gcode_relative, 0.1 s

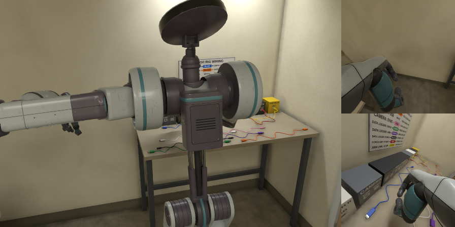R 778 -105 105, 21 5 -98, 25 -97 0, 0, tips 24 45 133, 27 71 136, 9 54 93. L 430 515 218, 16 -20 -97, -78 -63 0, 11, tips 24 -36 134, 26 -81 135, 8 -54 93. Base. Camera -950 306 817, 91 -21 -36, -23 -97 -2

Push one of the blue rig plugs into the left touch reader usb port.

T1 G91 G1 X3.7 Y9.8 Z-11.1 A0.1 B-0.5 C-1.0 S0.3
